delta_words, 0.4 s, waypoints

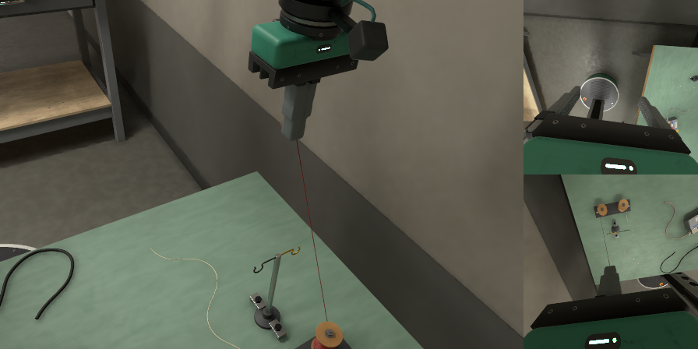R 62 274 412, -1 100 0, -84 -1 -55, 0. L -187 180 837, 0 100 0, 45 0 -89, 110. Camera 1434, 6 65 76, 100 -9 0

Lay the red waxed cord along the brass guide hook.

R left 37 down 10 near 4 tipaway 0 L left 1 tipaway 0
